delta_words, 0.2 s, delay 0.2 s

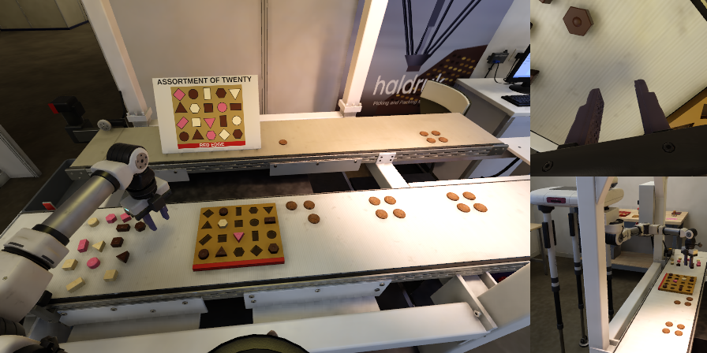R -305 550 415, 1 100 -1, 51 1 86, 35. Base. Head -4 42. Camera 608, 0 67 74, 100 0 0

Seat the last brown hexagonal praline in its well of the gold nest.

R left 69 down 12 away 14 ccw 5 E500501
